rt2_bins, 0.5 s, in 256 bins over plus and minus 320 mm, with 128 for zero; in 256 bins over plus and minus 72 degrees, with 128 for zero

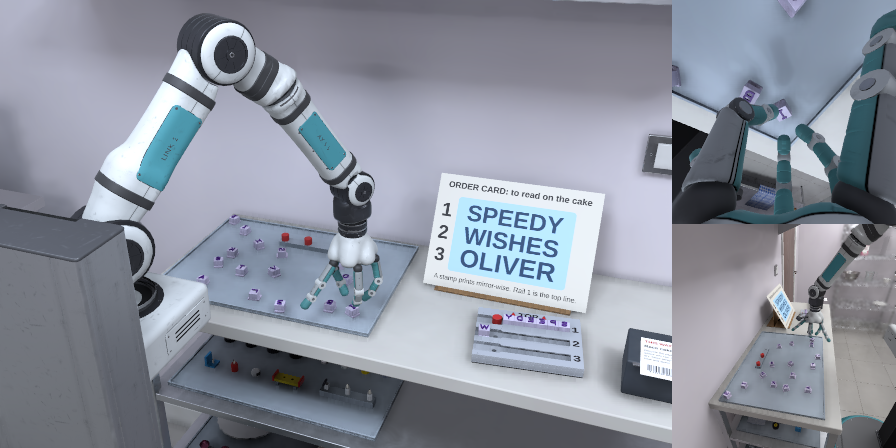R 470 -262 57, 0 0 -100, -36 -93 0, 32, tips 0 -24 147, 113 -37 129, 14 19 147, -14 19 147, -110 -35 132. Base. Camera -716 -707 860, 83 34 -45, 37 -93 -2

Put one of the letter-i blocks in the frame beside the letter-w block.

0 128 129 125 127 128 121 203 128 128 128 128 128 128 128 128 128 128 128 128 128 128 128 128 128 128
